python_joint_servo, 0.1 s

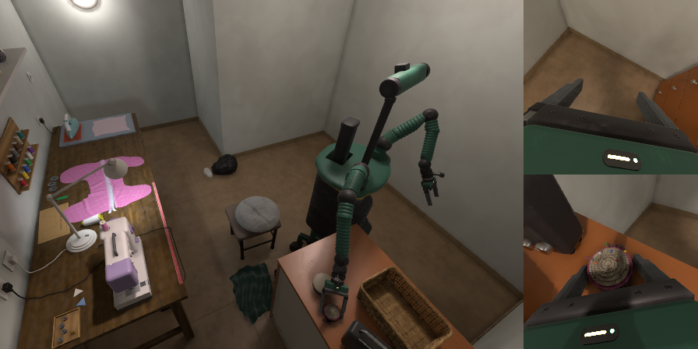R joints 82 76 21 66 33 -10 124, 323 -880 869, 31 -67 -67, -91 -42 0, 91. L joints 48 39 53 139 42 -30 117, 497 175 971, 58 -6 -81, -10 -99 0, 110. Torso joints 708. Base. Camera 334 -1510 2211, -46 59 -67, 76 64 4
right.servo_j([1.438, 1.330, 0.374, 1.147, 0.585, -0.168, 2.160])
right.gripper.move(0.091)
left.servo_j([0.833, 0.689, 0.926, 2.426, 0.733, -0.532, 2.050])
left.gripper.move(0.110)
torso.move(0.708)
base.move(0.000, 0.000, 0.000)

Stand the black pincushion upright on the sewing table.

right.servo_j([1.436, 1.327, 0.368, 1.147, 0.589, -0.164, 2.160])
right.gripper.move(0.088)
